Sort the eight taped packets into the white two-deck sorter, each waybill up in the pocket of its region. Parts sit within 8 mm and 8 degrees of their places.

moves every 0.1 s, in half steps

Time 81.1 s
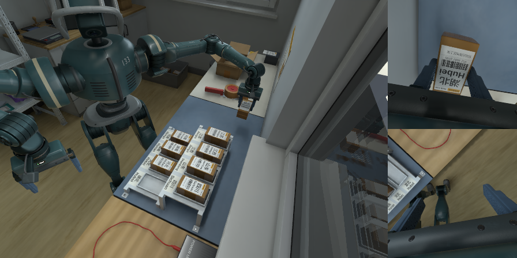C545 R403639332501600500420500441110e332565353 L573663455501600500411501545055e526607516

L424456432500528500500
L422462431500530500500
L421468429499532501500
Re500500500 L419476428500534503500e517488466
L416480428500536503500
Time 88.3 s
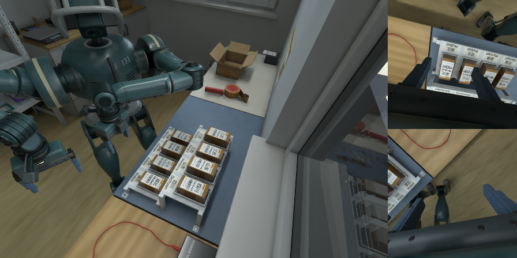C545 R403639332501600500420501441110e332565353 L435644373500600499540501592076e500594412

hold
hold
hold
hold
hold
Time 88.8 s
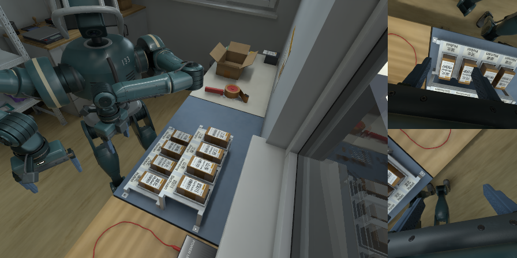C545 R403639332501600500420501441110e332565353 L435644373500600499540501592076e500594412

done
